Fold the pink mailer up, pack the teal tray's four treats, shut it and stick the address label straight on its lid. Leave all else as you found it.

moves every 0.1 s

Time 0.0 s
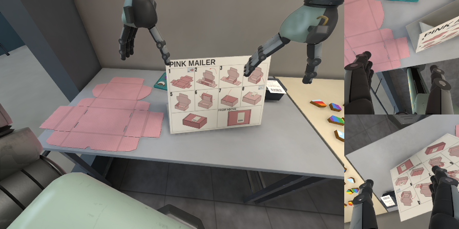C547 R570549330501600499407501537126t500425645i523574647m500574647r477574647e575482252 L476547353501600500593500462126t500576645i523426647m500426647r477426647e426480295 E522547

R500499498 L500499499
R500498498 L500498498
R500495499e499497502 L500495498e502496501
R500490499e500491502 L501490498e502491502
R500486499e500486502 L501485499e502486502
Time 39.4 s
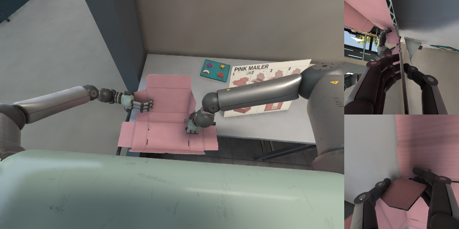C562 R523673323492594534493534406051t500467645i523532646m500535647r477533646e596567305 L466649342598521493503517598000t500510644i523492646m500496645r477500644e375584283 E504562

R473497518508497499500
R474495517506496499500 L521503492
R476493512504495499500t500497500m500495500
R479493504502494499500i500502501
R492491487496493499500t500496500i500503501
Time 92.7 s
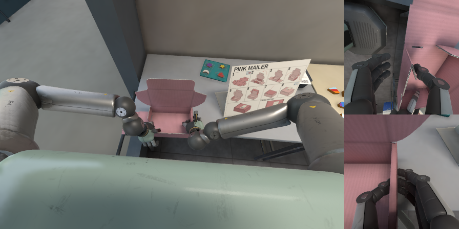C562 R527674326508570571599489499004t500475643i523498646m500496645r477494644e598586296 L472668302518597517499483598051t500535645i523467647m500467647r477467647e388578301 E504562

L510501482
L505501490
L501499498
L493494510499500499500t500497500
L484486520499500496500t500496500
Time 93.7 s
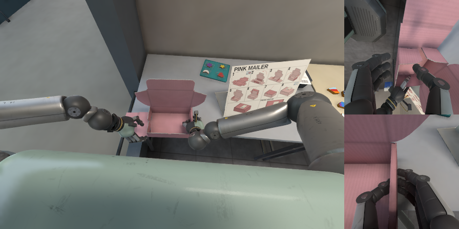C562 R527674326508570571599489500004t500475643i523498646m500496645r477494644e599585297 L455656305544588517494485599050t500534645i523467647m500467647r477467647e361564272 E504562

L451509498501499483500
L449513497501499483500
L448513496501499483500
L449513496501499483500
L450512497501499484500
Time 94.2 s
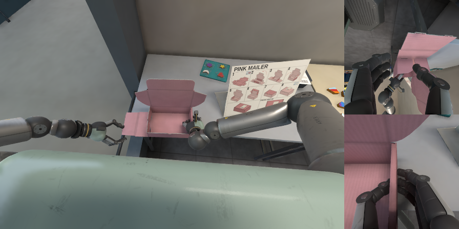C562 R527674326508570571599489500004t500475643i523498646m500496645r477494644e599585297 L428662304568571519488485598050t500534645i523467647m500467647r477467647e353553248 E504562

L467508497500500489500
L488503498500500495500
hold
L502499499
hold
hold
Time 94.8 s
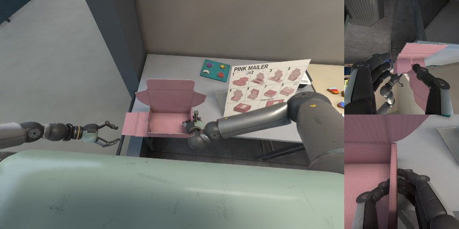C562 R527674326508570571599489500004t500475643i523498646m500496645r477494644e599585297 L422664303573566519487486598050t500534645i523467647m500467647r477467647e352553247 E504562

hold
L493519499500500497500
L486539498500500493500
L490546497500500493500
L500541498500500494500e511533526
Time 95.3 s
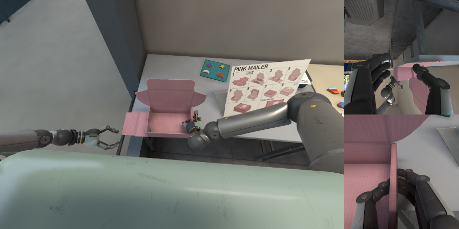C562 R528674326508570571599489500004t500475643i523498646m500496645r477494644e599585296 L418679303579559519486487598050t500534645i523467647m500467647r477467647e355562254 E504562

L512531498500500496500
L520519499500500498500
L525507497
L524494499
L516481500502501501500
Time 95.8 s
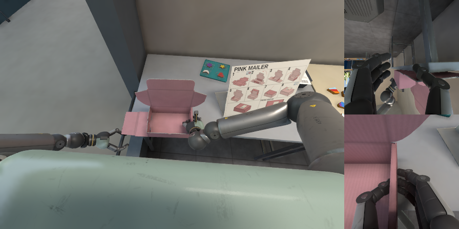C562 R527674326508570571599489500004t500475643i523498646m500496645r477494644e599585296 L428684302581556519486488598050t500534645i523467647m500467647r477467647e358571260 E504562

L507472502505503502500
L502470504509507504500
L503472506512509506500t500501501
L505475509514510507500
L508478510514511507500
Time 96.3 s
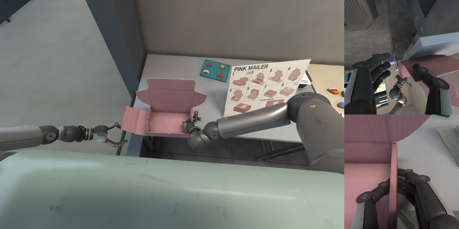C562 R527674326508570571599489499004t500475643i523498646m500496645r477494644e599586296 L430670306577560519502468595050t500535645i523467647m500467647r477467647e355561255 E504562

L510478510513511506500
L510479510513511506500
L512482510513511507500
L515483510513511507500
L516484510512511507500t500501499
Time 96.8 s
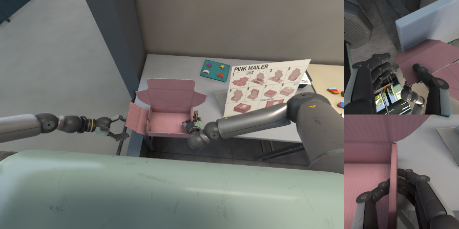C562 R527674326508570571599489499004t500475643i523498646m500496645r477494644e599586296 L436661311574565519523449583050t500534645i523467647m500467647r477467647e354557253 E504562

L516485510512511508500
L517486511513512508500
L519487511512512507500
L521489511512512506500
L522491511512512506500
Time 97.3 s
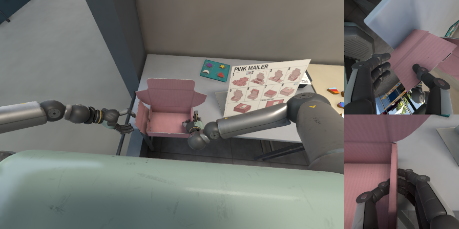C562 R527674326508570571599489499004t500475643i523498646m500496645r477494644e599586296 L446654318568571519549436559049t500534644i523467647m500467647r477467647e355558258 E504562

L523493510511512507500
L524494509511512507500t500502501
L525498507511512506500e507504522
L525501504511511506500
L520503503511511508500
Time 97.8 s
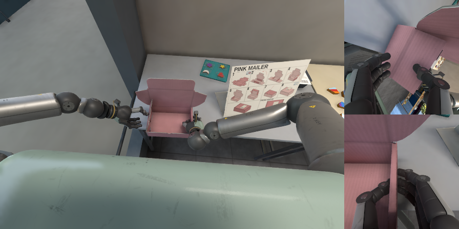C562 R527674326508570571599489499004t500475643i523498646m500496645r477494644e599586296 L458653322563575520568434533050t500535645i523467647m500467647r477467647e358561268 E504562

L516503502510510511500
L515503502510510512500
L514503503510510512500
L512505503510508513500
L511506504509507514500
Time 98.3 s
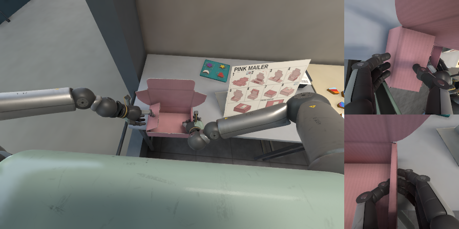C562 R527674326508570571599489499004t500475643i523498646m500496645r477494644e599586296 L464655324549584525585448509050t500535645i523467647m500467647r477467647e364564279 E504562

L511507504509507515500
L510507504509506516500
L508508504508502516500
L506509505509499516500
L504511505510498516500
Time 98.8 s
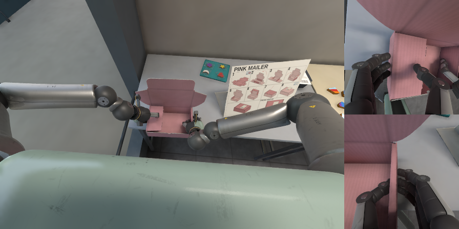C562 R527674326508570571599489499004t500475643i523498646m500496645r477494644e598586296 L468659327526589536596473497051t500536645i523467647m500467647r477467647e375568294 E504562

L502513505510497516500
L500514505511497515500
L500513506512498513500
L500508504508499508500t500499500e526509514
Rr500493497 L500504500
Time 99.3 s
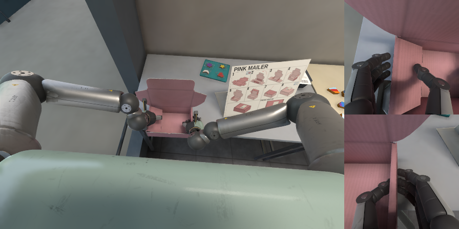C562 R527674326508570571599489499004t500475643i523498646m500496645r477494644e598586296 L468664330507585552600494497051t500536645i523467647m500467647r477467647e391575306 E504562

Lt500498500
hold
L499502500500499501500i500502500m500502500r500502500
L498505501500499504500t500495500i500505500m500505500r500505500
L497507502500500506500t500499500r500505500
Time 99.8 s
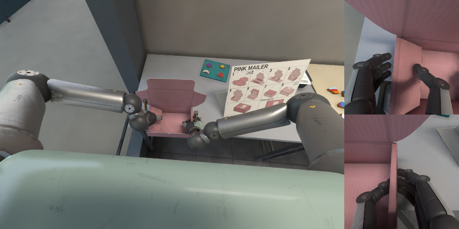C562 R527674326508570571599489499004t500475643i523498646m500496645r477494644e598586296 L467666330503585552600498497048t500535645i523470647m500469647r477469647e394576307 E504562

L497509503500500507500i500505500m500506500r500506500
L497509503500500507500i500505500m500506500r500506500
L497509503501500507500i500505500m500506500r500506500
L497509503501499507500i500505500m500506500r500506500
L497510502500499506500i500505500m500506500r500506500
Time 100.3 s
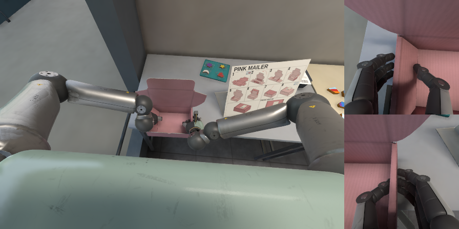C562 R527674326508570571599489499004t500475643i523498646m500496645r477494644e598586296 L466670331494584553600508497041t500535645i523476647m500477647r477477647e403580310 E504562

L497509502500499506500i500505500m500506500r500506500e519503507
L498505501i500505500m500506500r500506500
L500501501500500502500i500505500m500506500r500506500
Li500505500m500506500r500506500
L499501500500500499500i500505500m500506500r500506500
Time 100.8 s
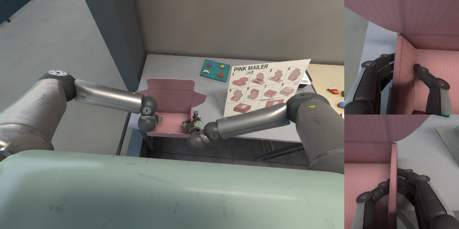C562 R527674326508570571599489499004t500475643i523498646m500496645r477494644e598586296 L465672332490584553599514497033t500536645i523483647m500485647r477486647e408581312 E504562

L498501499500500493500i500505500m500501500r500506500e478487495
L497501498499500487500t500498500i500501500m500502499r500501499e457481486
L497500498499500484500t500488497i500504498m500506497r500505497
L497499499500500483500t500476494i500509496m500512495r500510495
L497498499500500483500t500470490i500512495m500514494r500514494
